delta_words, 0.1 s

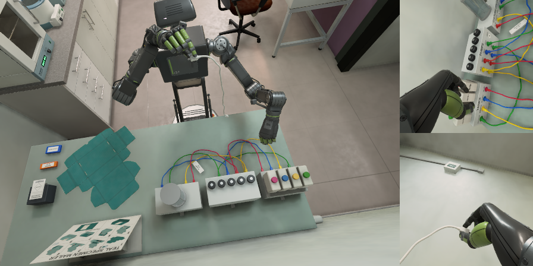R -52 423 461, 59 26 -76, 15 -96 -22, 1, tips 15 36 124, 16 58 125, 7 45 62, -10 43 56, -22 42 51. L 276 895 366, 31 94 -17, 53 -2 85, 14, tips 15 -27 124, 16 -67 125, 7 -44 74, -10 -40 66, -21 -39 60. Base. Camera 1175, -7 91 42, 100 7 0

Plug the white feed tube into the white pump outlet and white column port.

R right 1 up 2 away 6 tipaway 0 close 1t502511497i502490497m500500500r500499500l500500500 L right 1 up 2 away 4 tipaway 0t500500500i500500500m500500500r500500500l500500500 B500500500
